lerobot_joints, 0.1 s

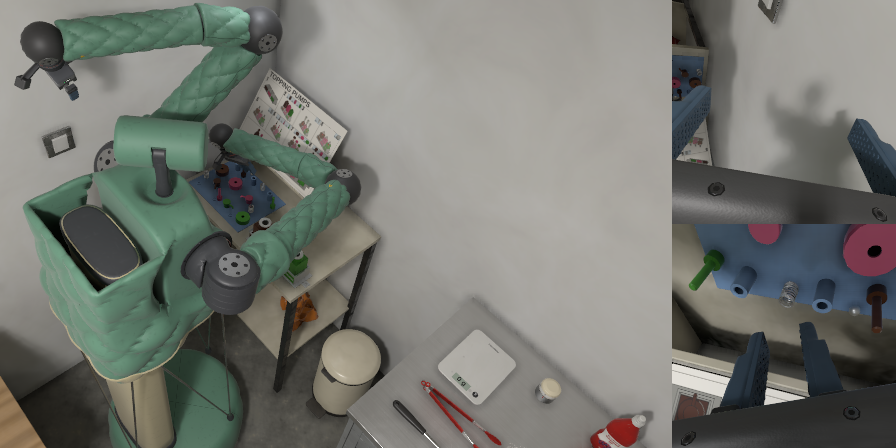R joints 81 -8 -102 97 -121 102 91, 584 306 127, 44 -24 -87, -19 92 -35, 26. L joints 134 -14 9 137 -149 -96 -158, 7 366 748, 23 51 -83, -12 86 50, 110. Torso joints 757. Base. Camera -418 -879 1713, 52 38 -76, 72 -68 15
{"right_j1.pos": 81.5, "right_j2.pos": -8.4, "right_j3.pos": -102.0, "right_j4.pos": 96.9, "right_j5.pos": -121.1, "right_j6.pos": 101.9, "right_j7.pos": 90.7, "right_grip.pos": 24, "left_j1.pos": 133.6, "left_j2.pos": -13.9, "left_j3.pos": 9.1, "left_j4.pos": 137.0, "left_j5.pos": -148.7, "left_j6.pos": -95.6, "left_j7.pos": -158.4, "left_grip.pos": 100, "t1.pos": 756.8, "forward.pos": 0.0, "left.pos": 0.0, "turn_left.pos": 0.0}

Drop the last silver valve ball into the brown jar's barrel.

{"right_j1.pos": 78.8, "right_j2.pos": -12.6, "right_j3.pos": -100.9, "right_j4.pos": 90.4, "right_j5.pos": -126.4, "right_j6.pos": 105.0, "right_j7.pos": 108.7, "right_grip.pos": 24, "left_j1.pos": 133.6, "left_j2.pos": -13.9, "left_j3.pos": 9.0, "left_j4.pos": 137.0, "left_j5.pos": -148.8, "left_j6.pos": -95.6, "left_j7.pos": -158.4, "left_grip.pos": 100, "t1.pos": 756.8, "forward.pos": 0.0, "left.pos": 0.2, "turn_left.pos": 0.0}
